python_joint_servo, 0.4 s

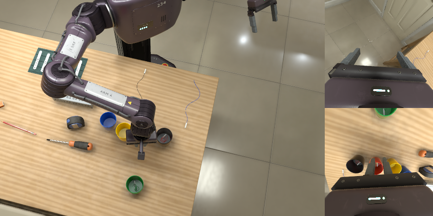R joints 113 40 -122 98 -75 14 -14, 499 -234 923, -1 -6 -100, -37 -93 7, 22. L joints 140 9 88 143 84 5 -52, 292 448 1035, 67 0 -74, 14 -98 12, 110. Torso joints 702. Base. Camera 850 -345 2236, -32 18 -93, 45 89 2
right.servo_j([1.981, 0.694, -2.133, 1.707, -1.302, 0.242, -0.241])
right.gripper.move(0.022)
left.servo_j([2.446, 0.159, 1.539, 2.502, 1.464, 0.089, -0.910])
left.gripper.move(0.110)
torso.move(0.702)
base.move(0.000, 0.000, 0.000)

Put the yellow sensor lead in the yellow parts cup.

right.servo_j([1.955, 0.683, -2.101, 1.906, -1.297, 0.182, 0.009])
left.servo_j([2.445, 0.158, 1.541, 2.502, 1.464, 0.087, -0.909])
